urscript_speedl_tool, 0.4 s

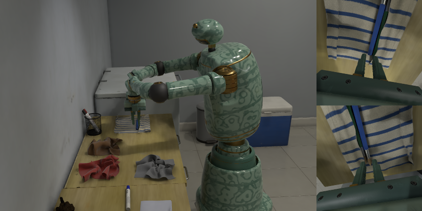R -142 684 1870, 1 100 1, -100 1 -3, 18. L -137 686 1717, 2 100 0, 100 -2 4, 18. Base. Camera 1482, -1 33 94, 100 3 0

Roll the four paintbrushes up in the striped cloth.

speedl(in_tool([-0.012, 0.148, 0.000, 0.02, -0.01, 0.00]), a=5) # right
rq_move(199) # right
speedl(in_tool([-0.007, -0.146, -0.003, 0.00, 0.00, 0.00]), a=5) # left
rq_move(199) # left
set_base([0.000, 0.000, 0.000])
